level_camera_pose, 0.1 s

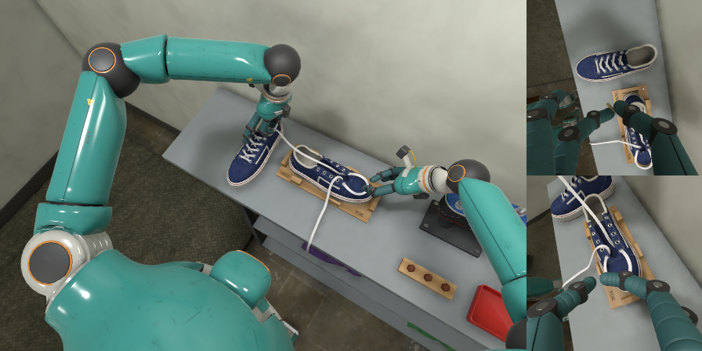R 211 770 330, -51 79 33, 76 24 60, 30, tips 0 -32 145, 12 -8 133, -12 37 146. L -53 666 454, -17 98 11, 73 5 68, 30, tips 0 8 145, 12 -71 148, -12 -7 145. Base. Camera 1693, -9 90 42, 99 10 0
R553692332449579533576524560030t500500500i500500500m500500500 L487667363483598511573505568030t500500500i500500500m500500500 B500500500

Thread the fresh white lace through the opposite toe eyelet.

Rm500501500 L487667363483598511573505568029
